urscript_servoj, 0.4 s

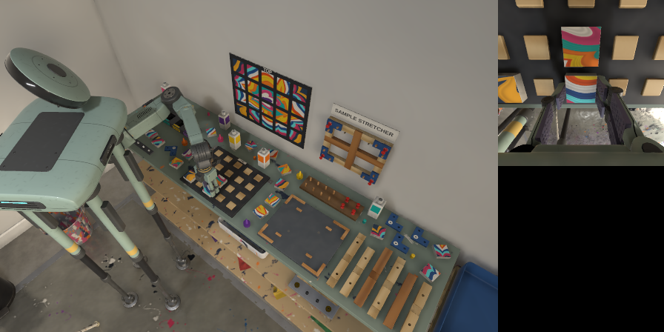R joints 46 105 86 110 75 88 -120, 127 -451 34, 0 0 -100, -59 -81 0, 49. Torso joints 606. Base. Camera -666 -728 1162, 63 7 -77, 7 -100 -4
servoj([0.8008, 1.8320, 1.5022, 1.9184, 1.3035, 1.5439, -2.0948])
rq_move(151)
set_torso([0.606])
set_base([0.000, 0.000, 0.0000])

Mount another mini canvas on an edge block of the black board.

servoj([0.8006, 1.8319, 1.5032, 1.9202, 1.3048, 1.5426, -2.0960])
rq_move(119)
